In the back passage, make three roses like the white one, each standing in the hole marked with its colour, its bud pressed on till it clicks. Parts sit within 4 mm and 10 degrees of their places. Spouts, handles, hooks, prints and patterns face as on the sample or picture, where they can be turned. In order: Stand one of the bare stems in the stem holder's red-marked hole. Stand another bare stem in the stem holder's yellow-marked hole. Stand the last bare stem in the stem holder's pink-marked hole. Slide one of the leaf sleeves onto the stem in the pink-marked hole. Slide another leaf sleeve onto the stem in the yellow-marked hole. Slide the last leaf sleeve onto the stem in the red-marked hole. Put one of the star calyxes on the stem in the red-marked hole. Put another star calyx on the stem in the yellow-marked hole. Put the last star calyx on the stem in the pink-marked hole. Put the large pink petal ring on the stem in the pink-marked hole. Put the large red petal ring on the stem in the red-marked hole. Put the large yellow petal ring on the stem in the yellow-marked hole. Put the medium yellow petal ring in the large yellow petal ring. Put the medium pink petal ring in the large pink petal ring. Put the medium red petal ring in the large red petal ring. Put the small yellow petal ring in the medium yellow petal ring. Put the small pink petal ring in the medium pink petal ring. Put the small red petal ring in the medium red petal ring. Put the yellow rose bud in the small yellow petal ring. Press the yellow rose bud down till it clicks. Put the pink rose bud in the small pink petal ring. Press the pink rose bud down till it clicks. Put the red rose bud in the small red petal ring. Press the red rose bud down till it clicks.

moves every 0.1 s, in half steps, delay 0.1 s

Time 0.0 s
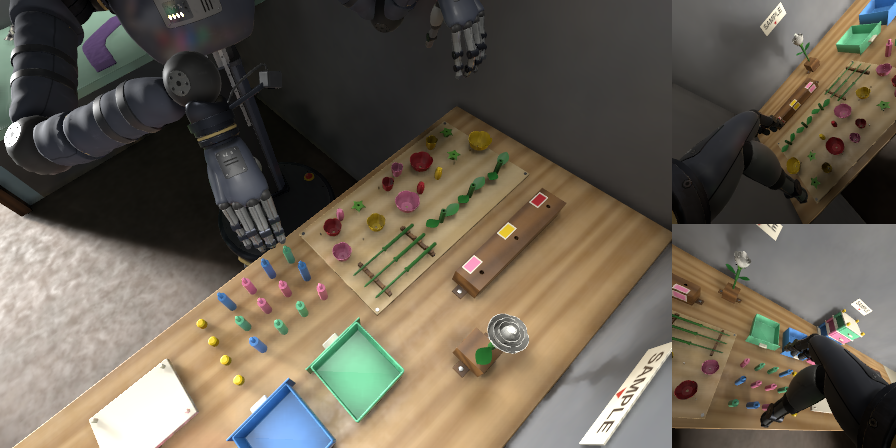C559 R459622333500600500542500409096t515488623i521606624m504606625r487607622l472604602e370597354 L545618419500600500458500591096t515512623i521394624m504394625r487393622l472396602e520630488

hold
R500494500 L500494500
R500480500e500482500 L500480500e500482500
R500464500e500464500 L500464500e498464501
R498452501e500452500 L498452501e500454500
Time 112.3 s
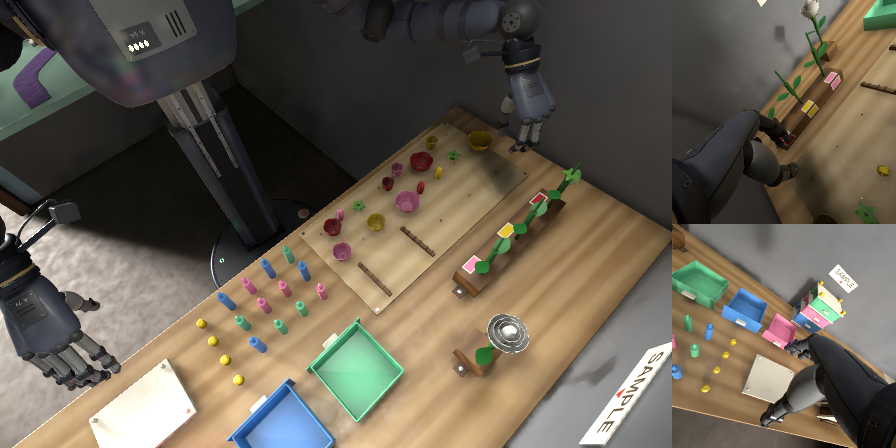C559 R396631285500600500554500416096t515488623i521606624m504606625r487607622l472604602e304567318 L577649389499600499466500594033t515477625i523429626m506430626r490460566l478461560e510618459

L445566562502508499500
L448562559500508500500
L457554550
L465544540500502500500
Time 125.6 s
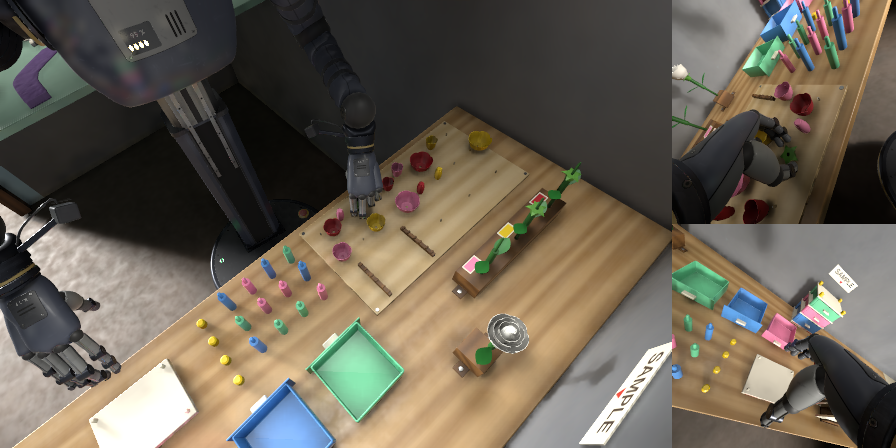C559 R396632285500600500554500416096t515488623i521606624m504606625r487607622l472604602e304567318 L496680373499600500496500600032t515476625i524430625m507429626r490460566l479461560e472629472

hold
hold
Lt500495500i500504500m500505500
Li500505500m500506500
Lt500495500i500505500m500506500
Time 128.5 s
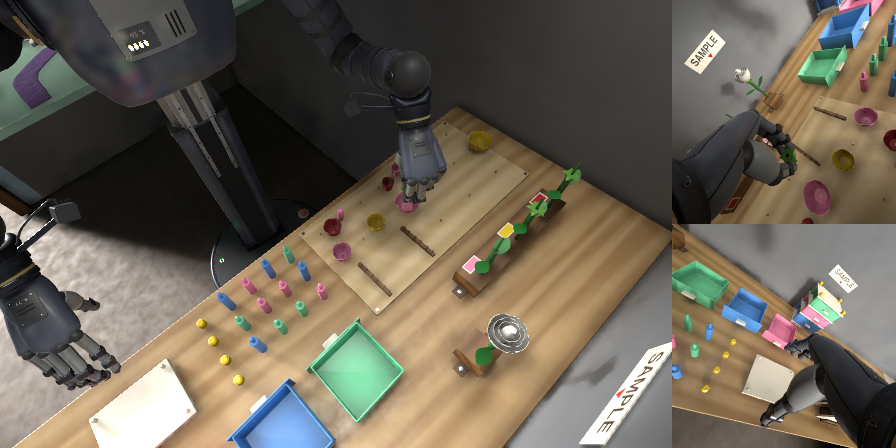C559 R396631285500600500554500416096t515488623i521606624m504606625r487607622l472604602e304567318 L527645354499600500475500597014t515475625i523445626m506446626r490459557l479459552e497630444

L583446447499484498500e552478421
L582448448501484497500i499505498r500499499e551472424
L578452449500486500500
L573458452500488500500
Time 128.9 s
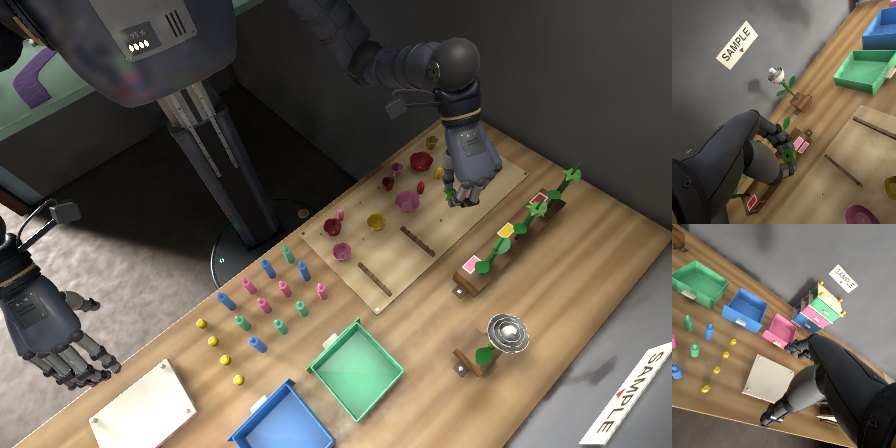C559 R396632285500600500554500416096t515488623i521606624m504606625r487607622l472604602e304567318 L545634342499600500464499593014t514475625i524445625m506446626r490458556l478458551e508624427

L561472461
L550486469499498498500
L536494477
L524498485
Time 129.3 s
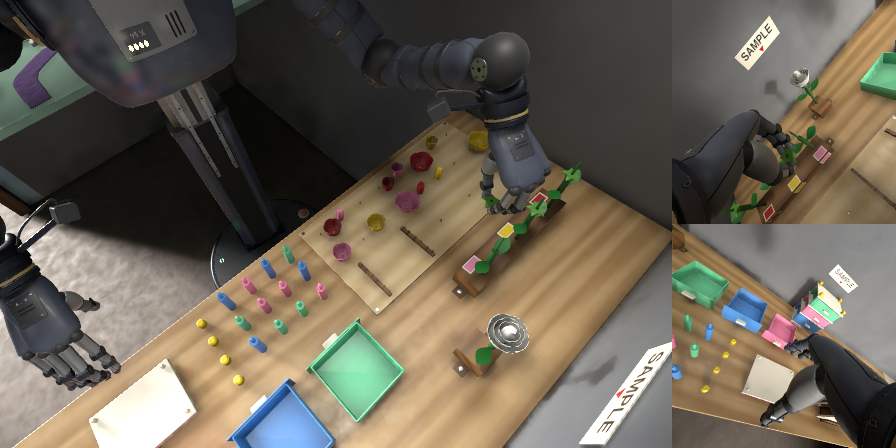C559 R396632285500600500554500416096t515488623i521606624m504606625r487607622l472604602e304567318 L556630335499600500462499592014t514475625i524445625m506446626r490458556l478458551e514618418

L517500490
L512500492
L506500495
hold
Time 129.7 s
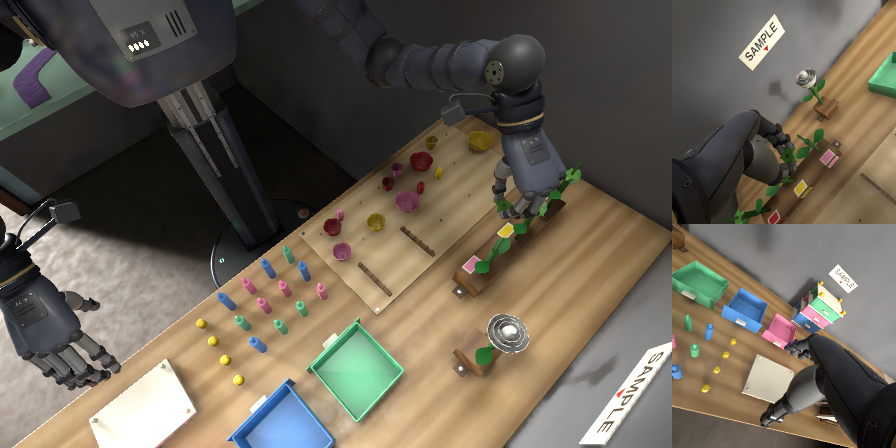C559 R396632285500600500554500416096t515488623i521606624m504606625r487607622l472604602e304567318 L559630333499600500462500592014t514475625i524445625m506446626r490458556l478458551e515617417

hold
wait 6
L500500496
L500500489501498497500
L496500477502496495500
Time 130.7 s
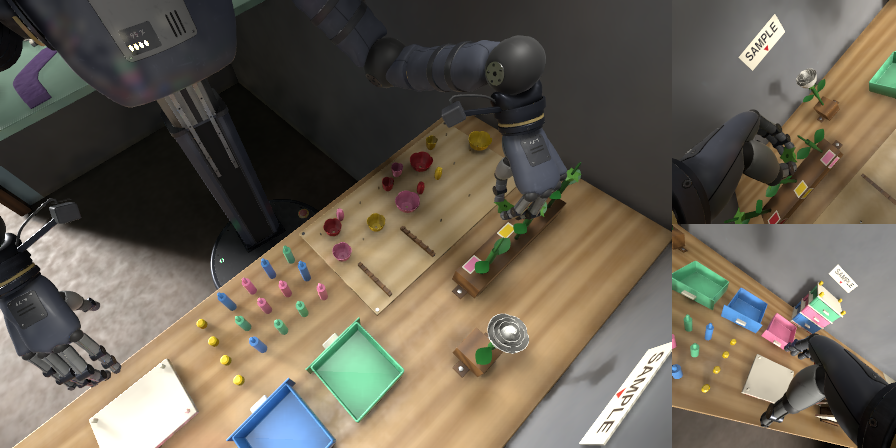C559 R396632285500600500554500416096t515488623i521606624m504606625r487607622l472604602e304567318 L559630333500600500461500592014t514475625i524445625m506446626r490458556l478458551e515617416

L493500466503494492500
L493502461505494491500
L493502461505494491500
L497504473501496493500
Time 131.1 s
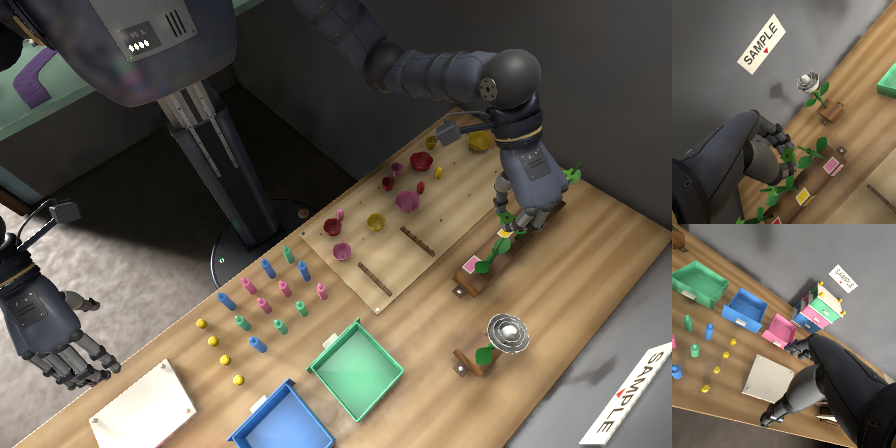C559 R396632285500600500554500416096t515488623i521606624m504606625r487607622l472604602e304567318 L558630326505600503458499591014t514475625i524445625m506446626r490458556l478458551e514615409

L498506486500498496500
L500512496
L500514500
L500516500
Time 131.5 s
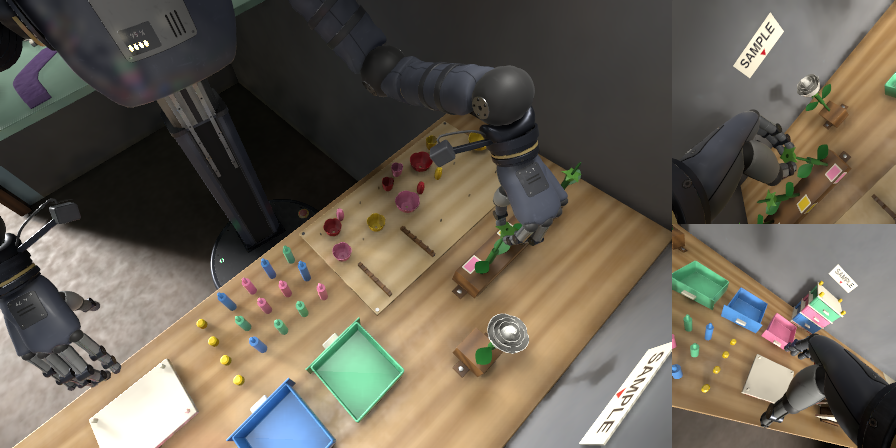C559 R396632285500600500554500416096t515488623i521606624m504606625r487607622l472604602e304567318 L558632323508600504456500590014t514475625i524445625m506446626r490458556l478458551e513615408

L500518500
L500524500
L500530500
L501538502
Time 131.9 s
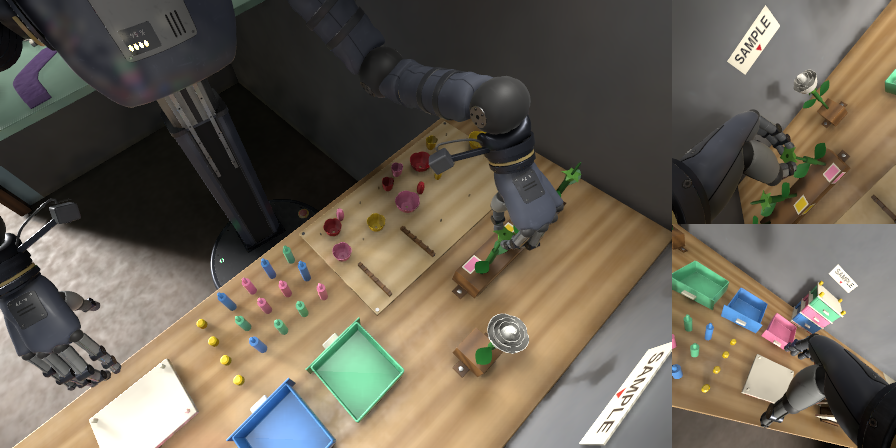C559 R396632285500600500554500416096t515488623i521606624m504606625r487607622l472604602e304567318 L558636323508600504456500590014t514475625i524445625m506446626r490458556l478458551e512617409

L501544502
L498538501
L500524500
L500512500
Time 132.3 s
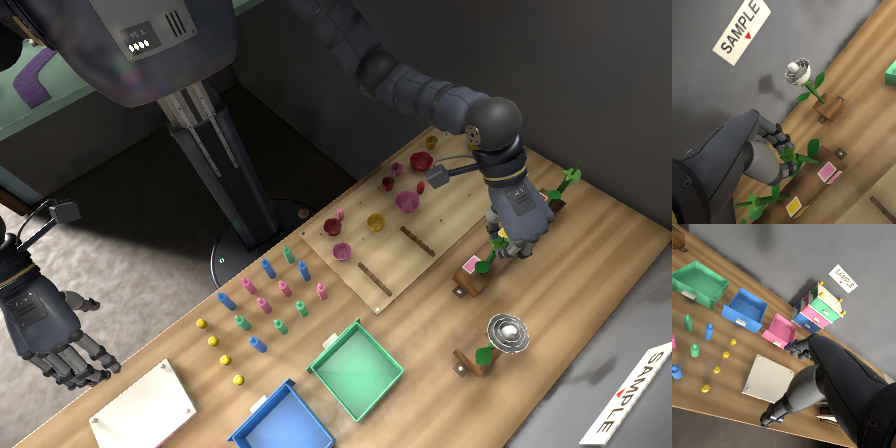C559 R396632285500600500554500416096t515488623i521606624m504606625r487607622l472604602e304567318 L558645323508600504456500590014t514475625i524445625m506446626r490458556l478458551e510619411

hold
hold
hold
Lt500493498i500502499m500504498
Lt500499500i500501500m500501500
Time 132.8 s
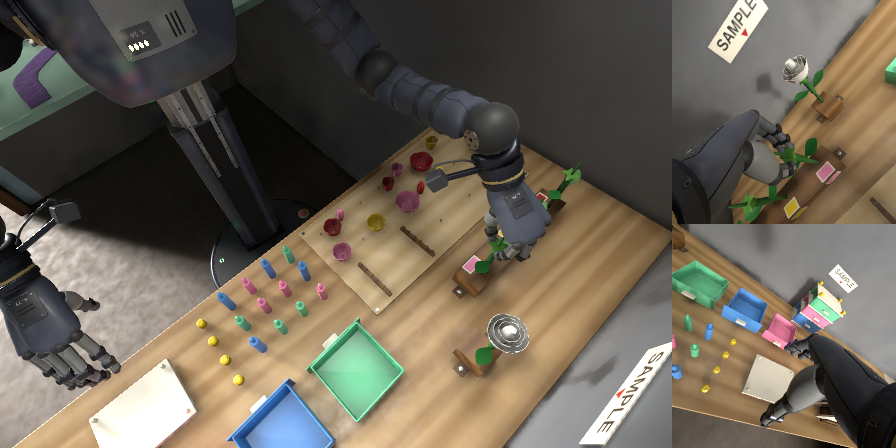C559 R396632285500600500554500416096t515488623i521606624m504606625r487607622l472604602e304567318 L558646323508600504456500590014t514475625i524445625m506446626r490458556l478458551e510619411

Lt500502500i500498500m500499500
Lt500503500i500497500m500497500
Lt500503500i500496500m500496500
Lt500506500i501488500m500488499r500501502l500501501
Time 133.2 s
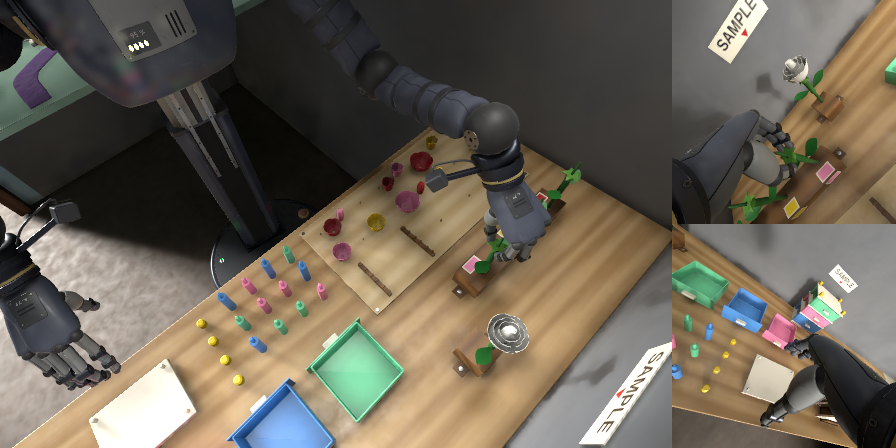C559 R396632285500600500554500416096t515488623i521606624m504606625r487607622l472604602e304567318 L558646323508600504456500590020t514478625i524442625m506442627r490458556l478458551e510619411

Lt501512500i500481500m500480499r500503503l500502504
Lt501518500i499480501m500475499r500501506l500501503
Lt501514499i499481500m500480499r500501504l501501505
Lt501506499m500489499r500500503l501501504
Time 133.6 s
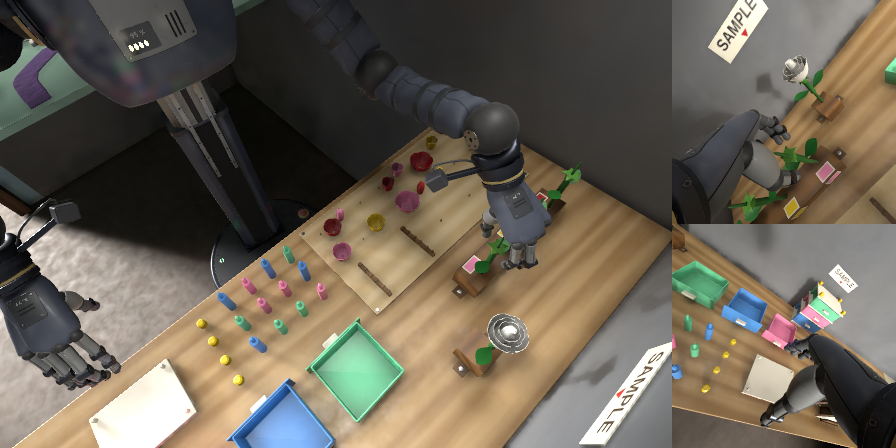C559 R396632285500600500554500416096t515488623i521606624m504606625r487607622l472604602e304567318 L558646323508600504456500590055t514492625i524423626m506420626r490460561l478460554e510619411

Lt501499499r500500502l501501504
Lr500500502l500500502
L500492500t500498500i500499500r500500502l500500502
L500478500r500500502
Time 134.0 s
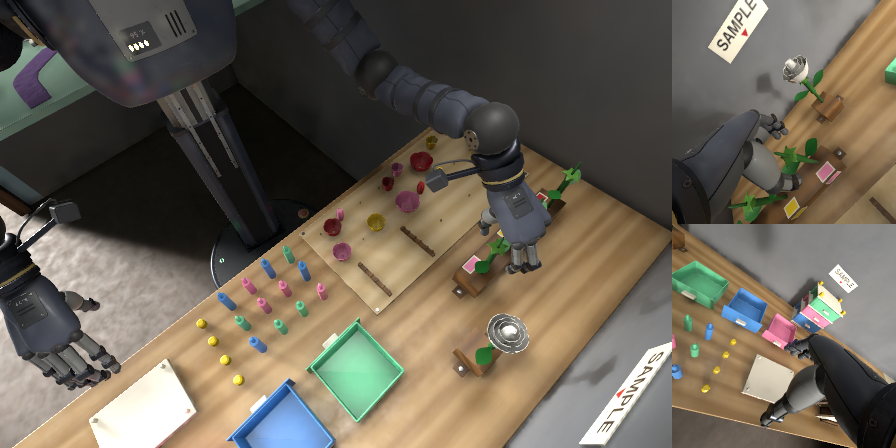C559 R396632285500600500554500416096t515488623i521606624m504606625r487607622l472604602e304567318 L558645323508600504456500590064t515493624i524414626m506413625r490460564l479461559e510619411

L500454500r500500502
L500430500
L488428517
L465450544
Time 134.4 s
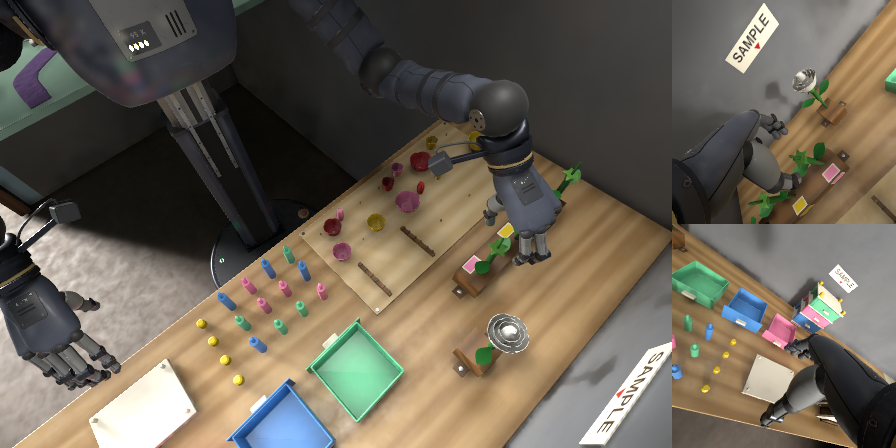C559 R396632285500600500554500416096t515488623i521606624m504606625r487607622l472604602e304567318 L557633324508600504456500590064t515492624i524414626m506413625r490460566l479461560e513617410

L449484567501502502500
L445514578499504503500
L449538580498506505500
L450550578498506505500e460538586
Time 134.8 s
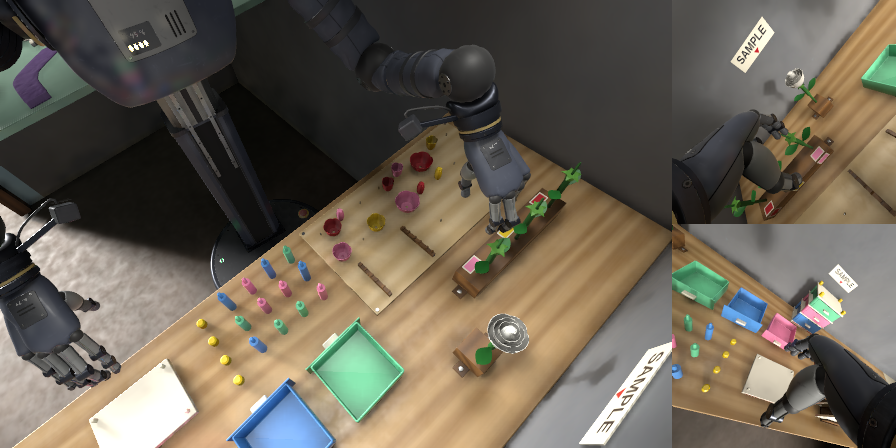C559 R396632285500600500554500416096t515488623i521606624m504606625r487607622l472604602e304567318 L547633337507600503458501591064t515492624i524414626m506413625r490460566l479461560e510622420

L452556574500506504500e456532586
L456562573500508504500e454526587
L459566569499508507500
L462570566498508505500
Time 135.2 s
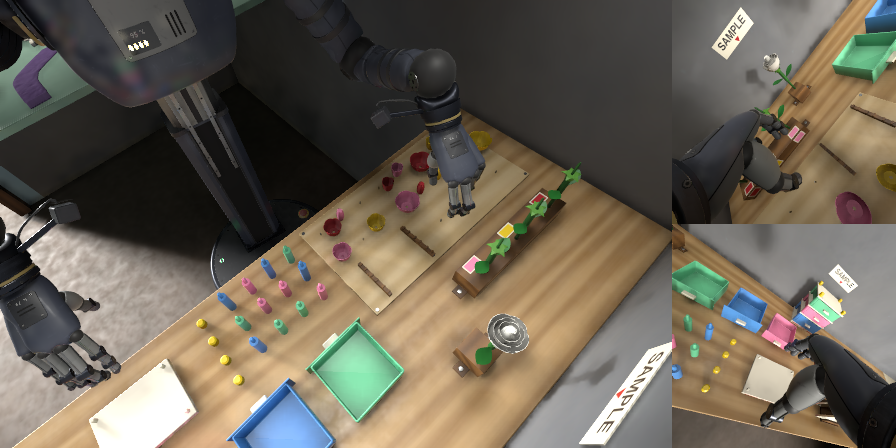C559 R396632285500600500554500416096t515488623i521606624m504606625r487607622l472604602e304567318 L537645353504600501463500593064t515492624i524414626m506413625r490460566l479461560e501629439

L465574562500508504500
L466574560500506504500
L469566553499504503500
L474554545499502503500
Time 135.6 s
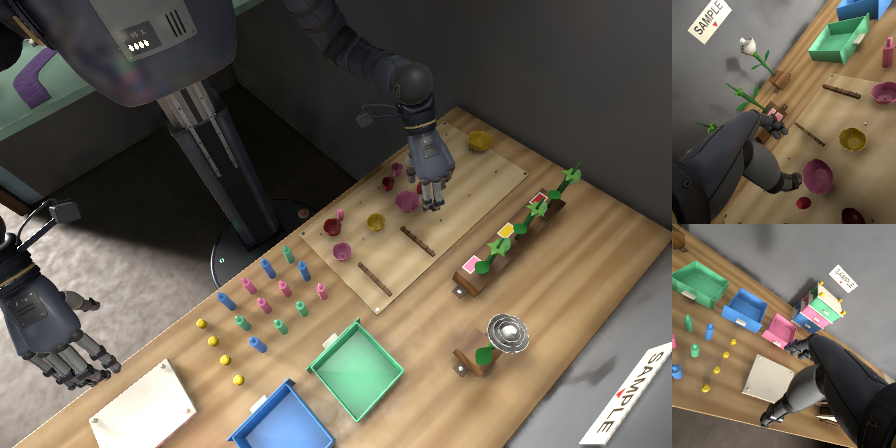C559 R396632285500600500554500416096t515488623i521606624m504606625r487607622l472604602e304567318 L528662367501600500468500595064t515492624i524414626m506413625r490460566l479461560e487630460

L482538532
L488522521
L493510510
L499504503
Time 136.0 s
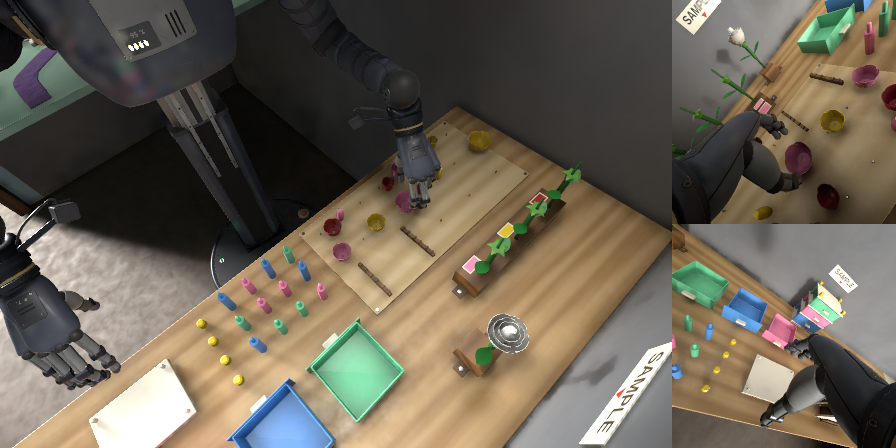C559 R396631285500600500554500416096t515488623i521606624m504606625r487607622l472604602e304567318 L525668372500600500468500595064t515492624i524414626m506413625r490460566l479461560e483630465

hold
hold
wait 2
L500512500500502500500
L501524502
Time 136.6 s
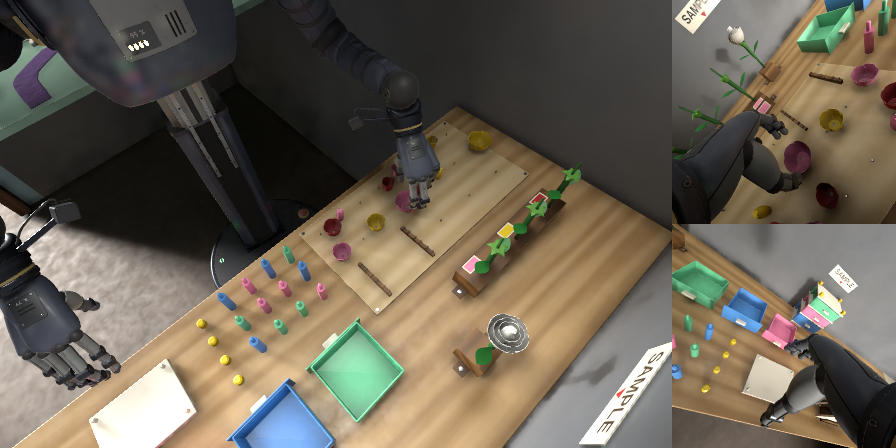C559 R396632285500600500554500416096t515488623i521606624m504606625r487607622l472604602e304567318 L525668372500600500468500595064t515492624i524414626m506413625r490460566l479461560e483630465

L501536502
L501542502
L500536500
L500524500
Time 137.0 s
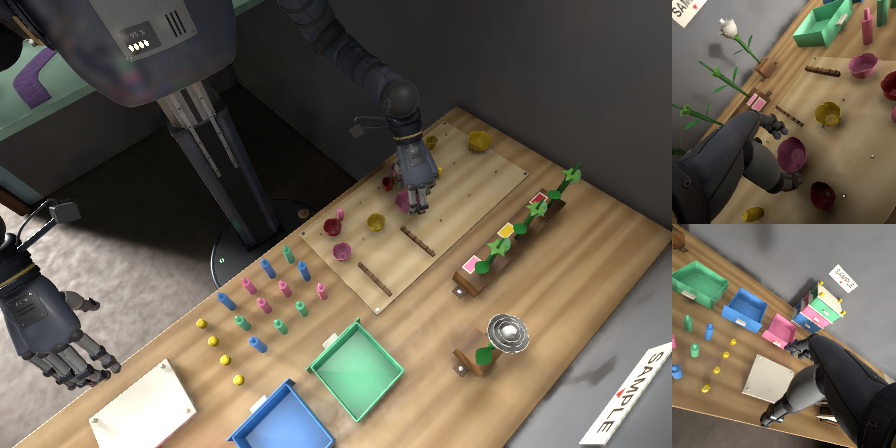C559 R396632285500600500554500416096t515488623i521606624m504606625r487607622l472604602e304567318 L525676373500600500469500595064t515492624i524414626m506413625r490460566l479461560e481630465

L500512500
hold
hold
hold
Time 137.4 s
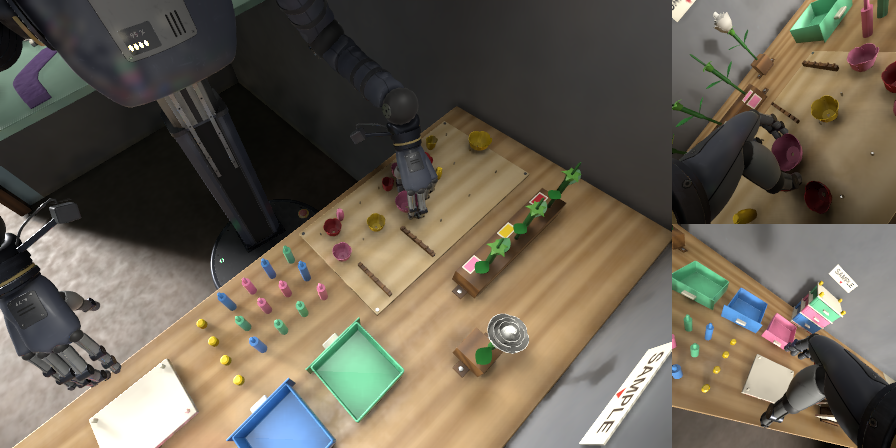C559 R396632285500600500554500416096t515488623i521606624m504606625r487607622l472604602e304567318 L525678373500600500469500595064t515492624i524414626m506413625r490460566l479461560e481630465

Lt500494500i500504500m500505500
hold
Lt500494500i500504500m500505500
Lt500495500i500505500m500505500
Li500505500m500505500
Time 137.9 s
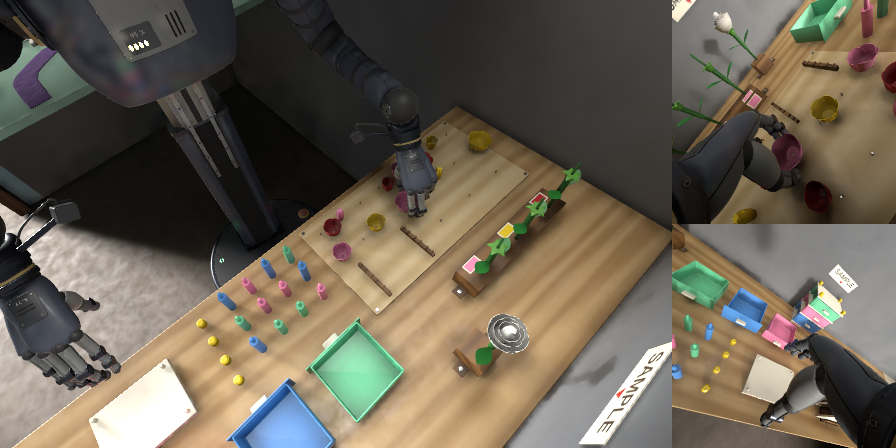C559 R396632285500600500554500416096t515488623i521606624m504606625r487607622l472604602e304567318 L525678373500600500469500595053t515487624i524418626m506418625r490460566l479461560e481630465

Lt500496500i500505500m500505500
Lt500501500i500505500m500499500
Lt500497500i500501500m500501500
Lt500492499i500502499m500503499r500499498l500500498
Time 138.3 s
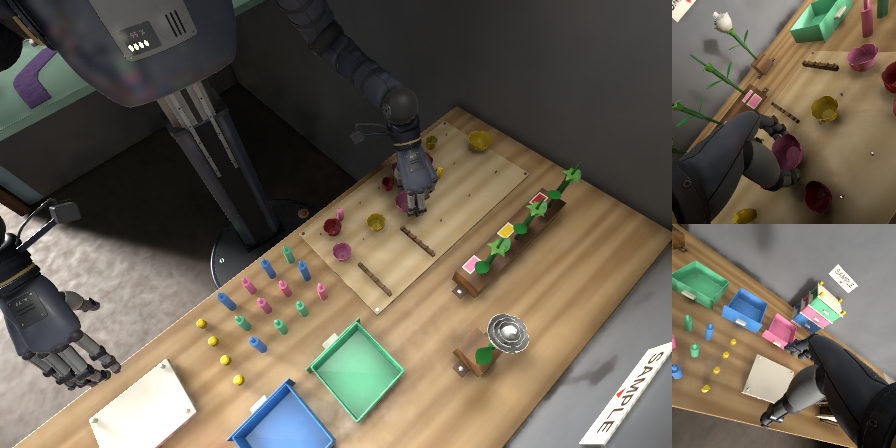C559 R396632285500600500554500416096t515488623i521606624m504606625r487607622l472604602e304567318 L525678373500600500469500595050t515487624i524422626m506421625r490460566l479461560e481630465

Lt501486499i500504499m500505499r500500497l501500497
L500492500t501488499
L500478500i499507500m500506499r500500497l501499497e499500498
L502454499r500500497e505498498
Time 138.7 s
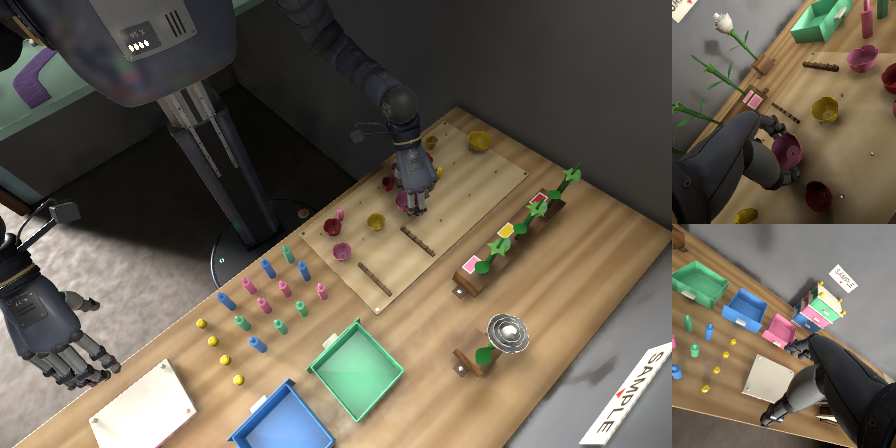C559 R396631285500600500554500416096t515488623i521606624m504606625r487607622l472604602e304567318 L525676373500600500469500595047t515483624i524422625m506422625r490460563l479461557e481630465

L506430493i499507499l500500498
L516416482t500489498i499508499m500505499r500500497l500500498
L531414466t500491499i500507499m500505500l500500498
L543418454r500499497l500499498
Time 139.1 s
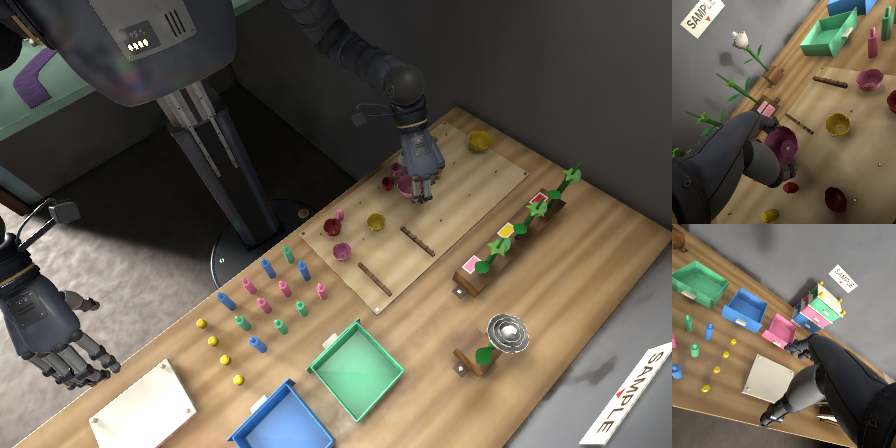C559 R396631285500600500554500416096t515488623i521606624m504606625r487607622l472604602e304567318 L529660369500600500469500595030t516474623i523429625m506429624r490460559l479460554e489629461

L550424446500498500500t500499500i500502500m500501500l500499498
L552428441t500501500r500499499
L554430440500498500500t500499500i500503500m500500501r499499500l500499500
L554430440500498500500t501498500r499499501l500500501
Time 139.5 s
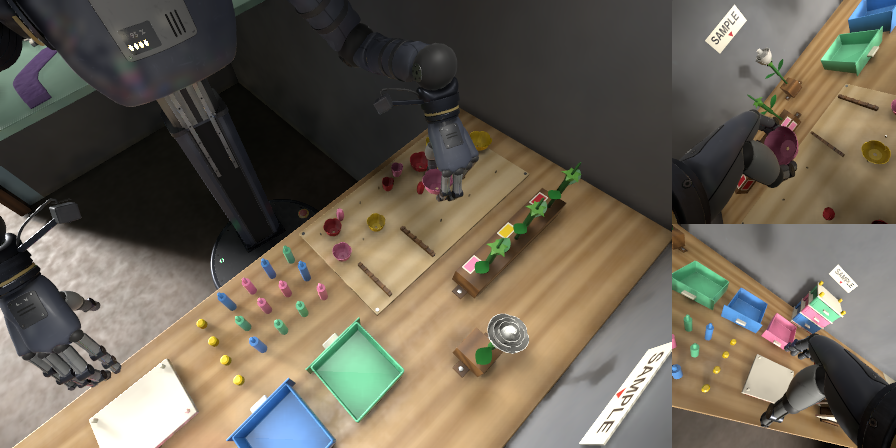C559 R396632285500600500554500416096t515488623i521606624m504606625r487607622l472604602e304567318 L540644357500600500467500595030t515475624i523429625m506430624r490459558l478459552e503626446

L552428441500498500500e552474417
L553434443t501497500m500501500r500500501
L550446445
L546462451499498498500i499503500m500501500r500500501l501500501
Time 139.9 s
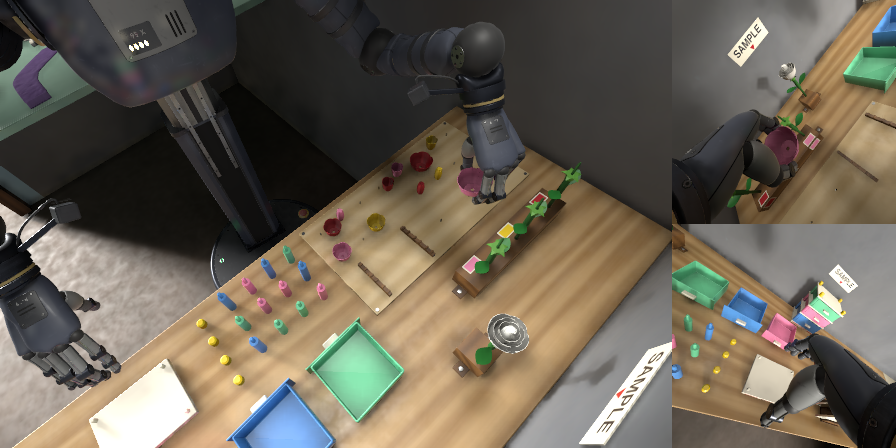C559 R396632285500600500554500416096t515488623i521606624m504606625r487607622l472604602e304567318 L550631346500600500467500594030t516475624i524429625m506431625r490459559l478459553e512621433

L538480458t501496500
L529492467
L521498477
L514500483
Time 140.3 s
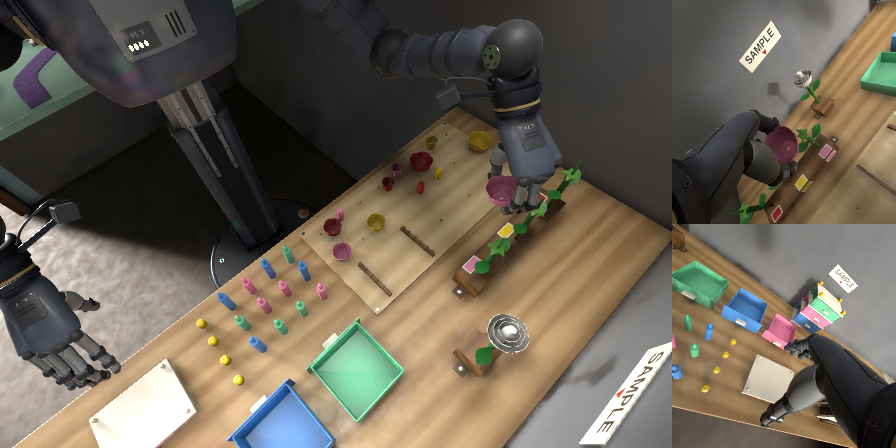C559 R396632285500600500554500416096t515488623i521606624m504606625r487607622l472604602e304567318 L559627337500600500466500594029t516475624i523429626m506432625r490458560l479459554e518615421

L509500487
L507500492
hold
L500500500
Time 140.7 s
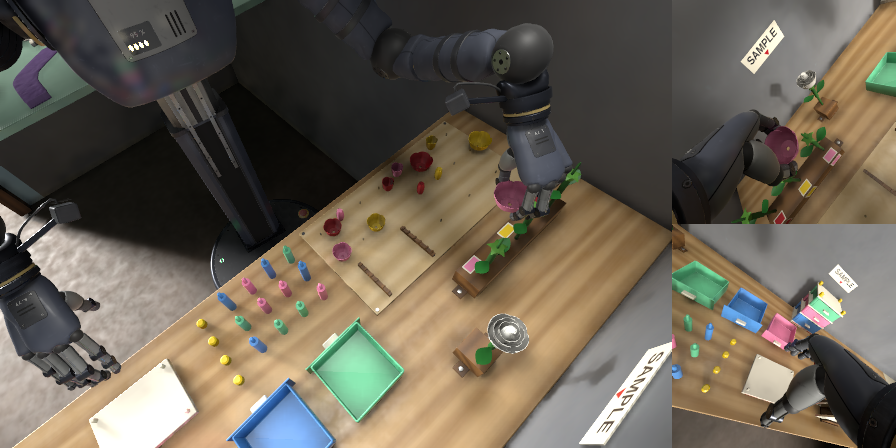C559 R396632285500600500554500416096t515488623i521606624m504606625r487607622l472604602e304567318 L560627335500600500466500594029t516475624i523429626m506432625r490458560l479459554e518614420

hold
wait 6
L498500496501500502500
L498502490
L497504479503502503500
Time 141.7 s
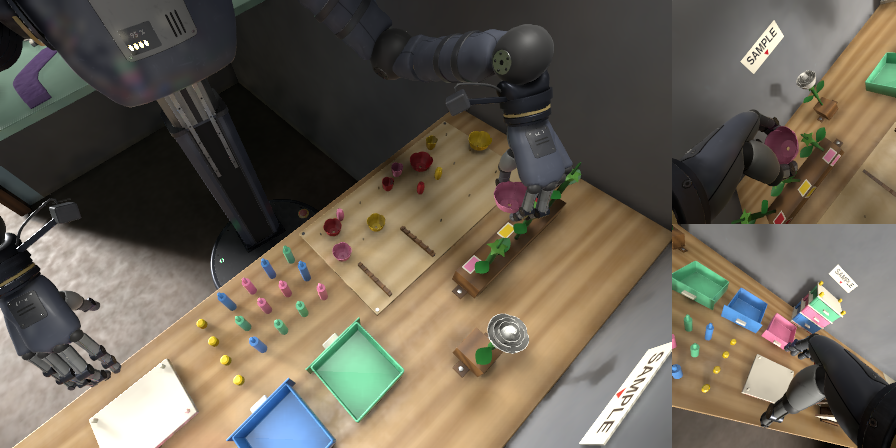C559 R396631285500600500554500416096t515488623i521606624m504606625r487607622l472604602e304567318 L560628335499600500466500594029t516475624i523429626m506432625r490458560l479459554e518614419

L497508469507504506500
L496514462507504506500
L494520463506504504500
L497526473503502503500
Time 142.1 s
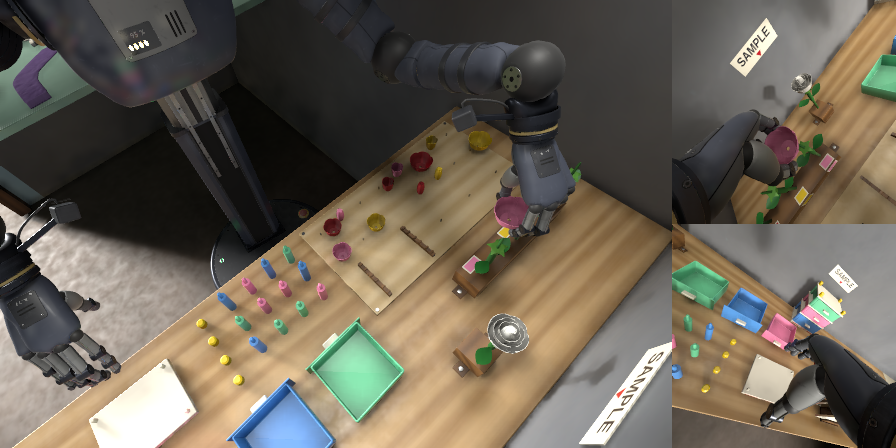C559 R396632285500600500554500416096t515488623i521606624m504606625r487607622l472604602e304567318 L559631327496600505469494595029t516475624i523429626m506432625r490458560l479459554e518611411

L498530486503502503500
L500526496
L500518500
L501516502
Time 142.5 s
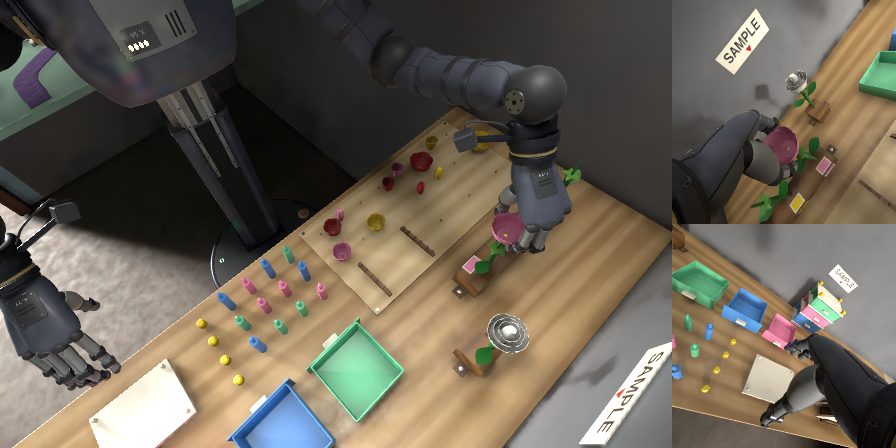C559 R396632285500600500554500416096t515488623i521606624m504606625r487607622l472604602e304567318 L559636325494600507470492595029t516475624i523429626m506432625r490458560l479459554e517611409

L500516500
L500520500
L499524503
L499524503
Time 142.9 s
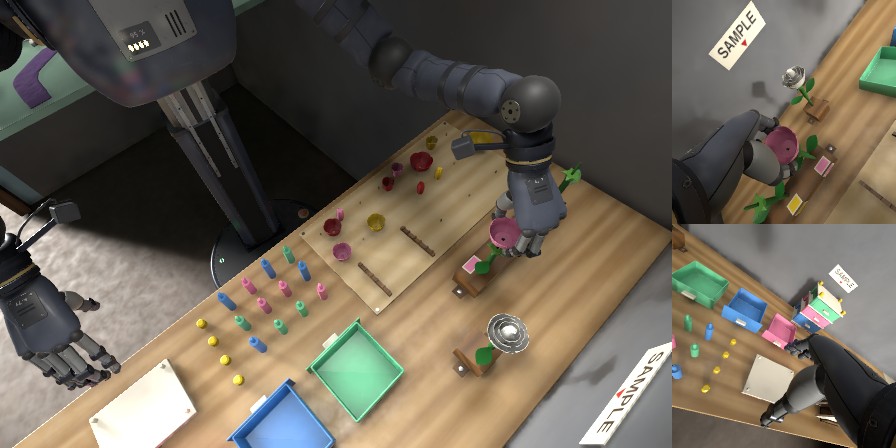C559 R396632285500600500554500416096t515488623i521606624m504606625r487607622l472604602e304567318 L559640325494600507470492595029t516475624i523429626m506432625r490458560l479459554e517613410

L501520502
L501512502
hold
hold
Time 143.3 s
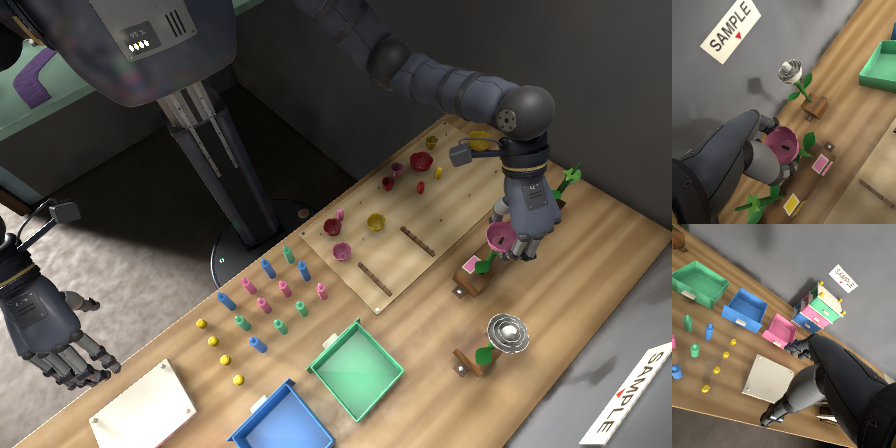C559 R396632285500600500554500416096t515488623i521606624m504606625r487607622l472604602e304567318 L559643326494600507470492595029t516475624i523429626m506432625r490458560l479459554e516614411

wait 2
Lt501498500i500502500
Lt500499500i500501500
Lt500501500i500499500m500498500
Lt500503500i500497500m500497500
Lt500504500i500496500m500495500
Lt500509500i500492500m500491500r500500502l500501501
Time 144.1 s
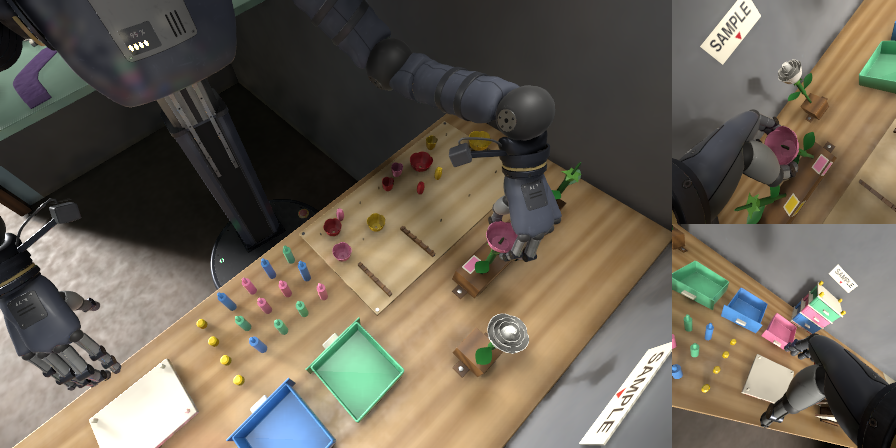C559 R396632285500600500554500416096t515488623i521606624m504606625r487607622l472604602e304567318 L559643326494600507470492595036t516478625i524426626m506429625r490458560l479459554e516614411

Lt500516500i500485500m500484500r500502503
Li500489500r500501505l500500502
Lt499509500l500500502
Lr500500502
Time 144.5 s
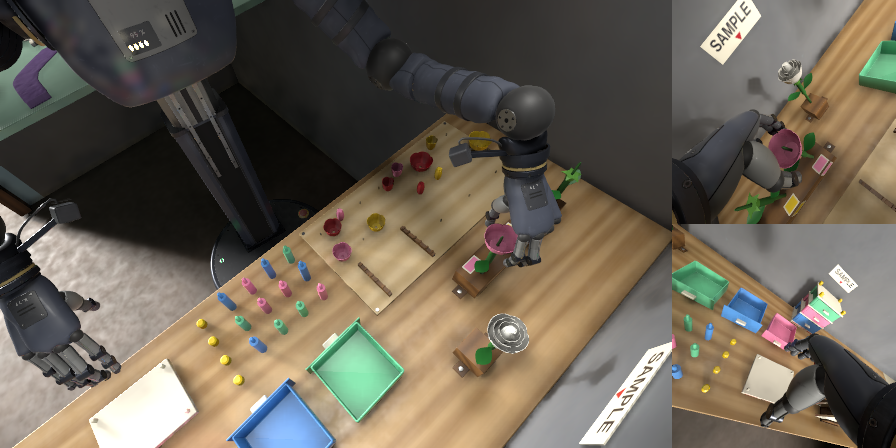C559 R396632285500600500554500416096t515488623i521606624m504606625r487607622l472604602e304567318 L559643326494600507470492595064t515493625i524413626m506414625r490460564l478460556e516614411

Lr500500502l500500502
hold
hold
Ll501500501
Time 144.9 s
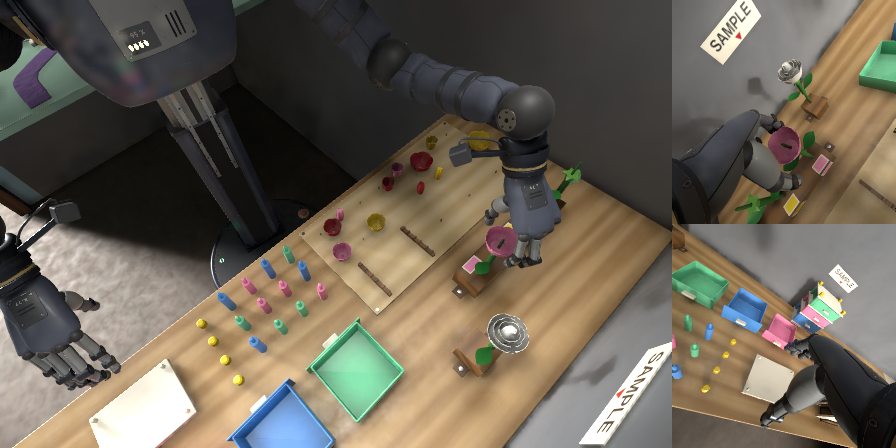C559 R396632285500600500554500416096t515488623i521606624m504606625r487607622l472604602e304567318 L559643326494600507470492595066t515494625i524413626m506413625r490460566l478460558e516614411

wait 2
Ll500501501
hold
L499498498497500499500
L497498497495500498500
L494498496494500496500
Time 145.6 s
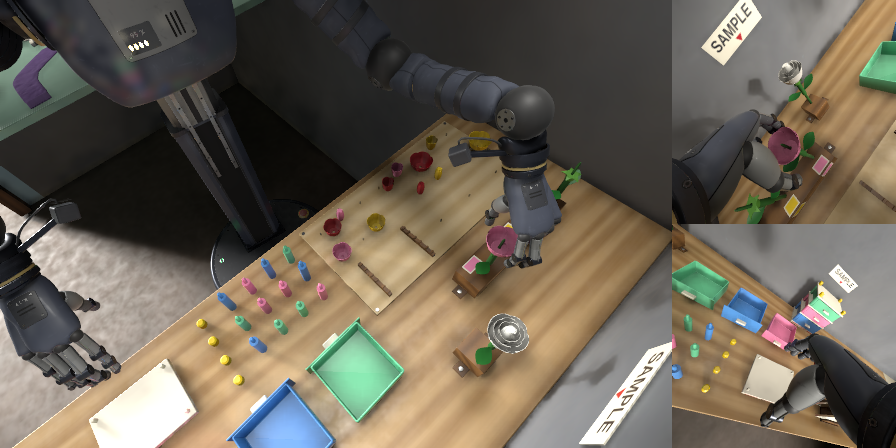C559 R396632285500600500554500416096t515488623i521606624m504606625r487607622l472604602e304567318 L559643325495600505470494595066t515494625i524413626m506413625r490460566l478461559e516614411

L494498496493500494500
L497496497493500494500
L498498496496500495500
L499500498
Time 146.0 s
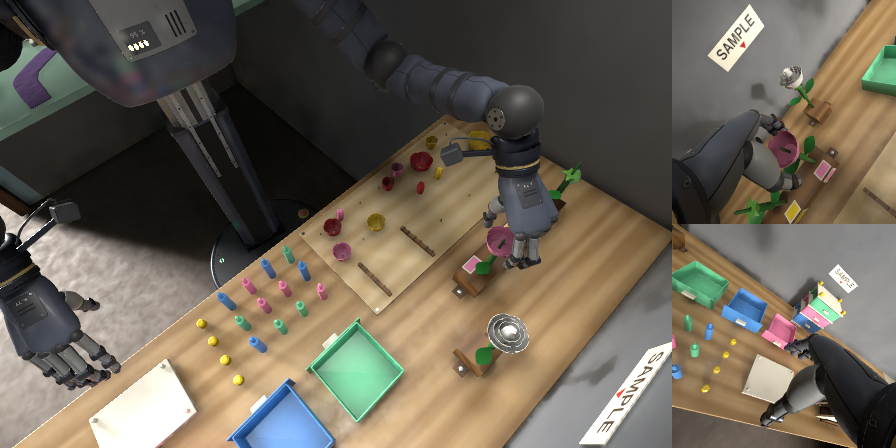C559 R396632285500600500554500416096t515488623i521606624m504606625r487607622l472604602e304567318 L558642324499600501469499595066t515494625i524413626m506413625r490460566l478461559e514616413

hold
hold
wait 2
L500496500
L500482500
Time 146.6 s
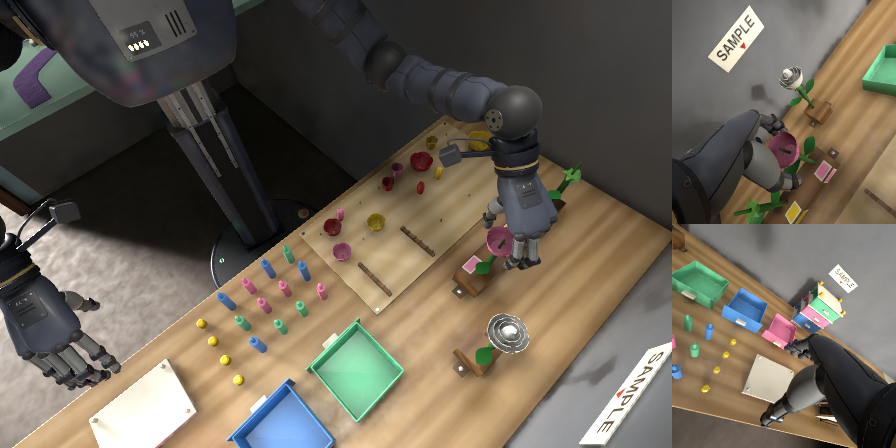C559 R396632285500600500554500416096t515488623i521606624m504606625r487607622l472604602e304567318 L558642324499600501469499595066t515494625i524413626m506413625r490460566l478461559e514616413

L498466501
L492444506
L484430518
L467452548
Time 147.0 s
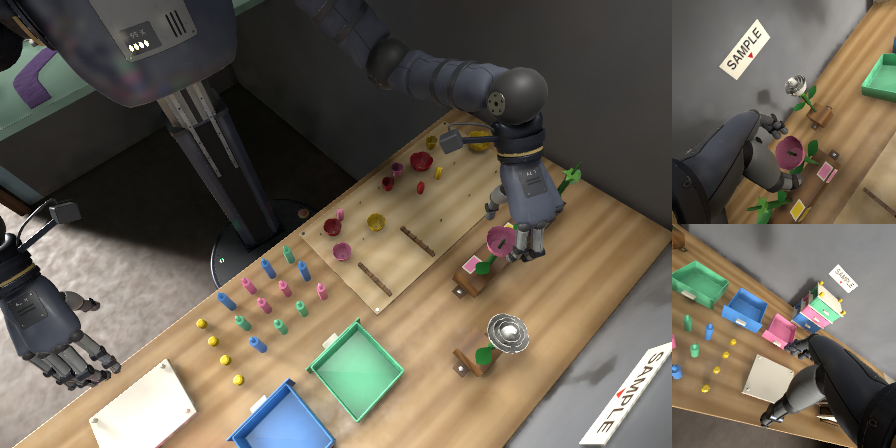C559 R396632285500600500554500416096t515488623i521606624m504606625r487607622l472604602e304567318 L556631325500600500469500595066t515494625i524413626m506413625r490460566l478461559e516614413

L452486579498502501500
L452508598498506501500e479538593
L465516606500508500500
L473528605501508502500
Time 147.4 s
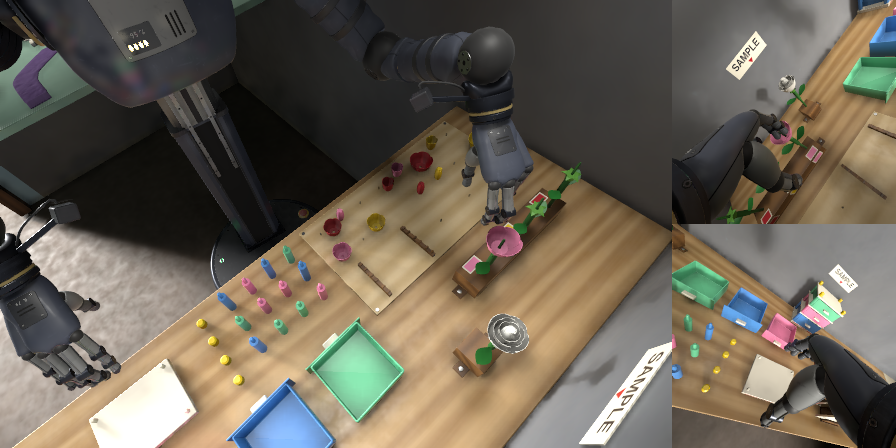C559 R396631285500600500554500416096t515488623i521606624m504606625r487607622l472604602e304567318 L547631344500600499472501596066t515494625i524413626m506413625r490460566l478461559e513621431

L476538601501508502500
L479546599503508501500
L483552598502508499500e454510598
L485558593500508500500e447508590
